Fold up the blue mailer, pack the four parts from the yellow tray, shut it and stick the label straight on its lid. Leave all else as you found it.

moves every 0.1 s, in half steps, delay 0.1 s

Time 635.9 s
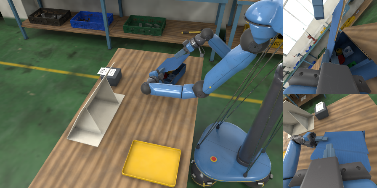C543 R543709555428569506531524592000e648718554 L525731552549509586541585468009e570709477

R493494451479524488500
R494498470487514492500
R498500489
hold
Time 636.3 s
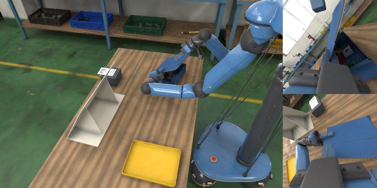C543 R542708545435576508548532582000e640715551 L525731552550508586541585468009e570709477

R500500500500500500500
R500500500
R501502497
R501520487500496500500
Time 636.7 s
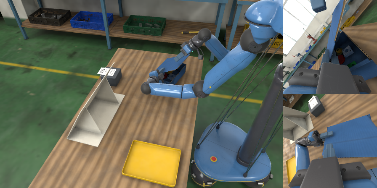C543 R542708545436576508548532582000e640715550 L525731552550509586541585468009e570709477

R504538478500492500500
R513546477
R518548483
R514550488
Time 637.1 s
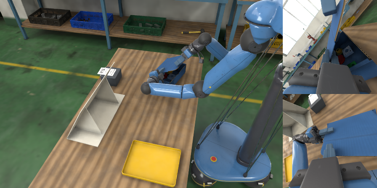C543 R544714541435576506545532583000e645717551 L525731552550509586541585468009e570709477

R505554494
R494558502 L498496501
R488554508
R492534506
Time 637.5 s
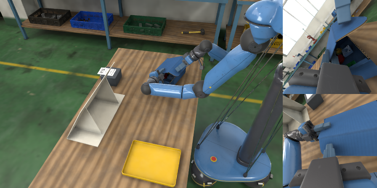C543 R545725540435576506545532583000e652718552 L525732552550509586540586468010e570709477

hold
hold
R496524501
R491540504
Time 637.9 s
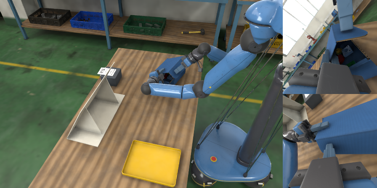C543 R544728541434575506545532583000e653718552 L525732552550509586540586468010e570709477

R482540512
R477534516
R482520512
hold
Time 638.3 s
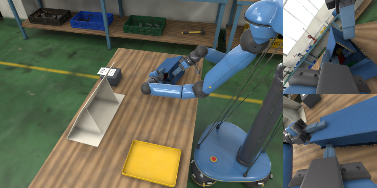C543 R540734543435576506545532583000e652718552 L525732552549509587541585468010e570709477

hold
hold
R498510504500496500500 L509506496508502504500
R501518504500494500500 L513512494512502511500
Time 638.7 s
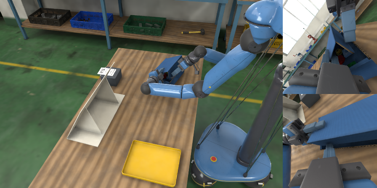C543 R540735543435576505545532583000e652718553 L524731552549509587541585468009e570709477

R502518503500496500500 L514516493511502509500
R503508501 L513516491509502506500
R505468497 L512516492
R507428500500500500500 L510514493503502498500
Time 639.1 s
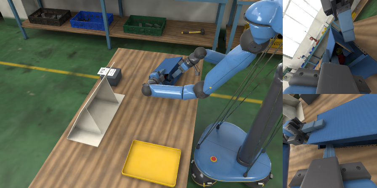C543 R541739543436576503542532585000e654719553 L526733552548507587533591474009e571709476

R501424523499500491500 L508512494
R493440551498500482500
R491472564497500478500
R493502563494500477500
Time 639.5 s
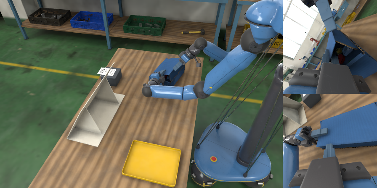C543 R542725548441580502544530584000e646717553 L526734551548507587532592475009e571709476

R497522556495500479500
R500530546498498482500 L503510498498500494514
R501520526 L503506498
R501512512499500496500 L502502499
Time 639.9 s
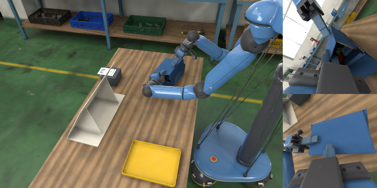C543 R541728559453588498547526584000e637715557 L526735551548507587532592475010e571709476

R501508504501502497500 L502498499
L498496497
L486498480499496498500
L473498465498492501500
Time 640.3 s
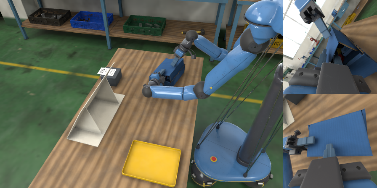C543 R541729561455589498548526584000e637714557 L526735551549506587534591475024e571710476

R501502502 L468500457497490502500
L467500455497490502500
L467500455497490502500
R502504499 L468498457497490502500
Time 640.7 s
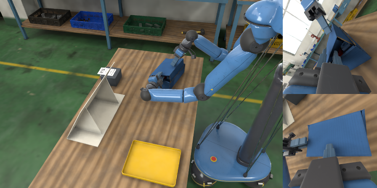C543 R541729561455589498548526584000e637714557 L520734542542509590534591475023e571710472

R503514498 L468492461495486503500
R507526495 L470488467493484505500
R508532494 L477488474493484505500
R508532494 L482492481495486503500
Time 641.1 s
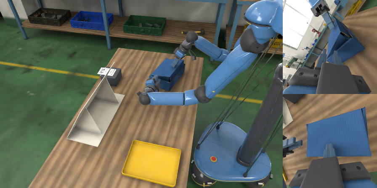C543 R541732561455589499548525584000e639715557 L513733533533513594534591475023e572711468

R505528497 L489496488
R503526498
R503526498
R503518498
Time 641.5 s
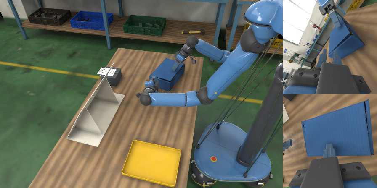C543 R542738560455589499548525584000e642716557 L510732530527516595534591475023e574712467

R502470499 L500498500
R502428499
R499442498
R500480500
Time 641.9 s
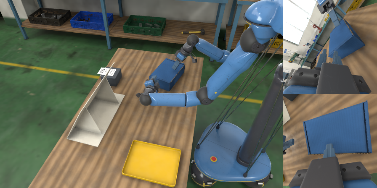C543 R543733560455589499548525584000e641716557 L510732530527516595534591475023e574712467

hold
hold
hold
hold
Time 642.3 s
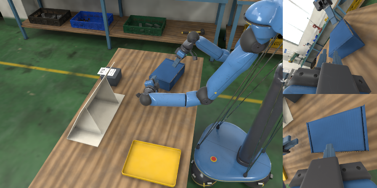C543 R543730560455589499548525584000e640715557 L510732530527516595534591475023e574712467

hold
L502498499
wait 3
R502496499 L500496500
R500482500e502482499 L500482500e503484501
R500464500e500464500 L500466500e503466501
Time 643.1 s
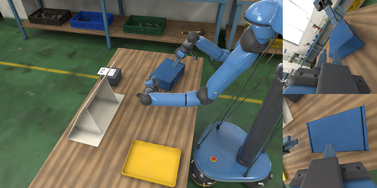C543 R543730560455589499548525584000e640715557 L511731530527516595534591475023e574712467

R500452500e500456500 L501454502e503458501
R502450499e497458499 L503450501e503460501
R502454499e498460501 L502454499e503460501
R500464500e503460501 L500464500e502460499
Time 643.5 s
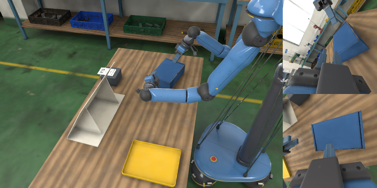C543 R543721560455589499548525584000e639707557 L511722530527516595534591475023e574704467

R500478500e507466500 L500476500e500464500
hold
hold
hold
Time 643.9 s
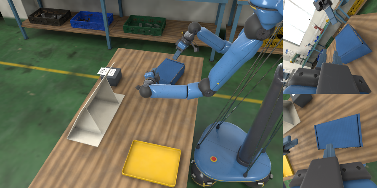C543 R543715560455590499548525584000e640700557 L511717530527516595534591475023e574696467

hold
hold
R503498539495506511514 L495504496486494500500
R505500581490510521511 L488508494473488499503
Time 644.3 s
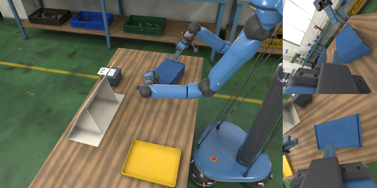C543 R543716560455589499548525584000e640700557 L511717530527516595534591475023e574697467

R509500598488512525500 L488508494467486498500
R509498598489514527516 L489506495467488498500
R509498598489514527500 L490508492467488498500
R508500596488514525511 L488510489467488498500
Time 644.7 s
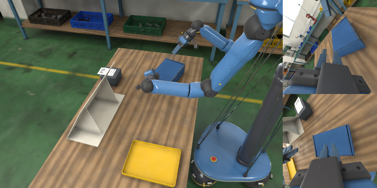C543 R544715579440580496550541577011e648703561 L508718529518537591538583459027e577698467

R507500595488514525500 L488510489469488497500
R508498596489514527505 L488508489470488499500
R509498598489512527500 L488508489468488500500
R509498598490512524505 L490506490467488498500
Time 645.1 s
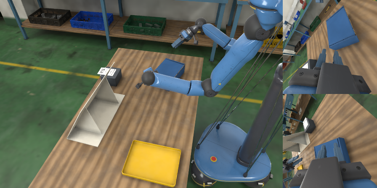C543 R545715600425567496547557567027e654703564 L505721526511558581545570444026e578698468

R509496598490514524500 L490506490467486498500
R508498596488514525506 L489508488467486498503
R508498596488514525500 L488508486467488498500
R509496598490514524505 L489506488467488498500
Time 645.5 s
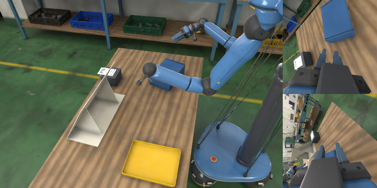C543 R547715622414551498541571557038e654703569 L503722524505576565552554434026e577698470

R512498599490514524500 L489504488469488497500
R512498599488514525506 L491506487469488497500
R512496599488514525500 L490506485467488498500
R510496593490514524500 L491504487470488499500
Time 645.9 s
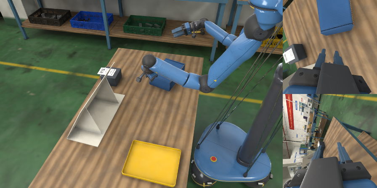C543 R549714644406534503531583546049e651700578 L501724521501589545559536428029e573696474

R507498556 L494502492482494498500
R502500518498504504500 L498500497493498500500
hold
hold
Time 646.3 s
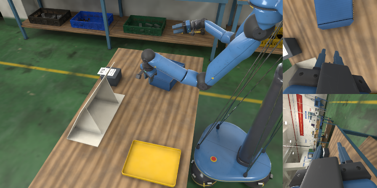C543 R550714657403523508524588540049e649698584 L499725519500595531564524427029e571695477

hold
hold
R500500500 B500498501
B500494502
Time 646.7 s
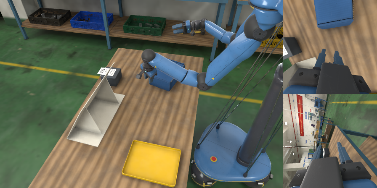C543 R550714656403523508525588540049e649698584 L499725519500595532564524427029e571695477

B499487504
B498480507
B498473510
B498467511
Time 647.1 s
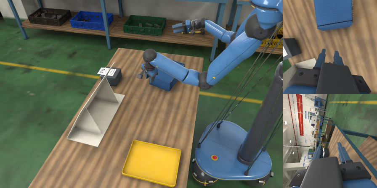C543 R550714659403524507524588540049e651698588 L502725521500595532565524428029e575695480

B498461513
B497456516
B497452517
L501498502 B497448518
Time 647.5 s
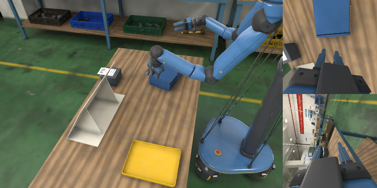C543 R554714668403523503523588541049e657698602 L511725528498595532568524430029e585695490

B497444519
B496442520
B497441521
B497440521
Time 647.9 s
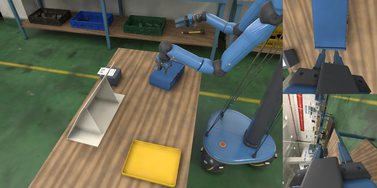C543 R558714682403523497520588542049e665698622 L523724540496595531571524434029e600695506

B497440521
B496441521
B497443520
B497446519
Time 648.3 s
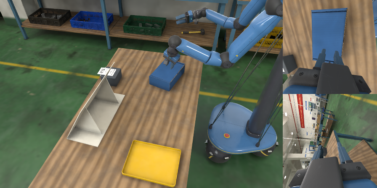C543 R561714698403523491517588543049e672698644 L536724553494595531576524439029e614695524

B497449518
B497452517
B497457515
B497463513
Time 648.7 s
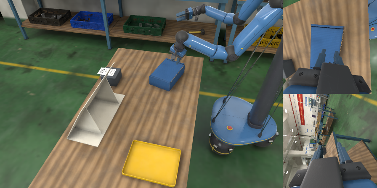C543 R563714711404523485515588544049e677698664 L546724566493595531579524444029e626695541

B498469511
B499475509
B499481507
B499488504
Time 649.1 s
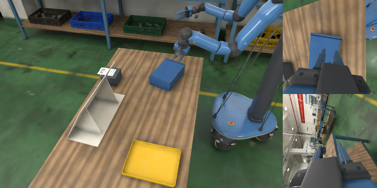C543 R564714720404523482513588545049e679698676 L552724574491595530581524446029e632695551

B499495502
B500497503
B500494509
B500489516
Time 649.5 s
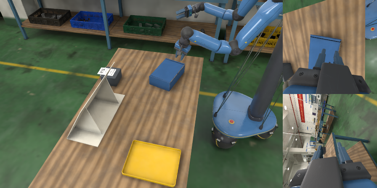C543 R564714721405523481513588545049e679698679 L553724575491595530581524447029e634695554

B500483522
B501478528
B501474535
B501470542
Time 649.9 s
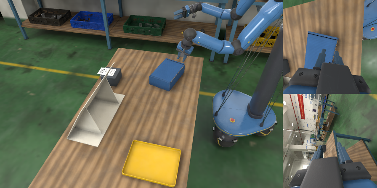C543 R558714717406523475510588546049e676698683 L557725571489595530585524453029e639695556

B501466548
B502462553
B503458558
B503454563
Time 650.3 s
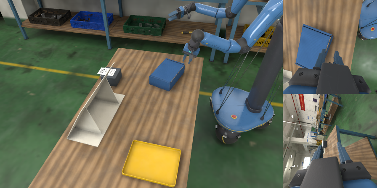C543 R545714709411523462503588547049e667698692 L565724564485595528591525465029e649695561

B503451567
B503449570
B504446574
B504444578
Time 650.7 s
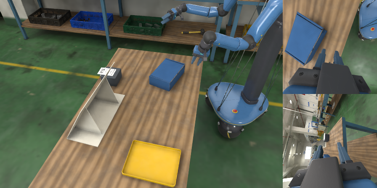C543 R530714695420523444494588546049e653698703 L579724557480595524596524484029e661695570

B504442580
B504441581
B505441582
B505440583
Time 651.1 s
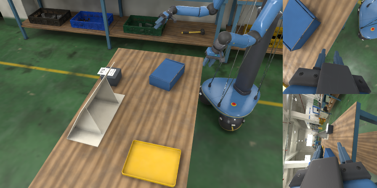C543 R516714673436523427483588543049e633698711 L597724551474595519597525508029e673695584

B505440583
B504440583
B504441582
B504442580
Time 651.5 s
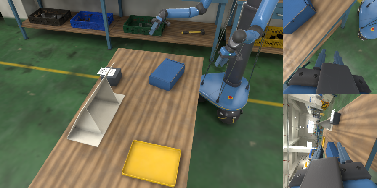C543 R507714648457523413472588538049e611698714 L616724551471595512591524532029e682695602

B505444578
B504446575
B503448572
B503450569
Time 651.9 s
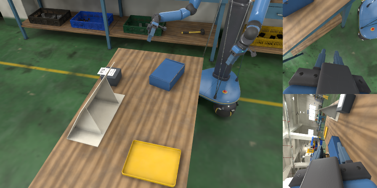C543 R505714623479523405464588530049e590698712 L634724555469595504581525553029e686695620

B503453565
B502457559
B502461554
B502465549
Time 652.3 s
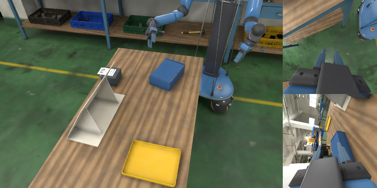C543 R507714603498523403459588522049e573698706 L648724561468595498569524568029e686695635

B501469543
B501473537
B501477531
B500482525
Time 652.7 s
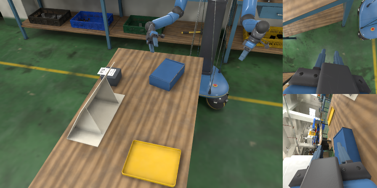C543 R512714589511523403456588516049e563698701 L656724566469595494559524577029e684695645

B500487518
B500492511
hold
B501495500
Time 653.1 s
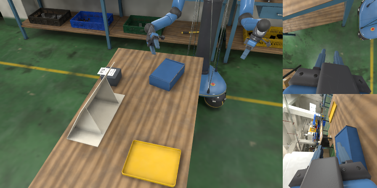C543 R514714583517523404455588514049e559698698 L660724569470595492554524580029e682695650

B503487500
B505477500
B507468500
B509460500
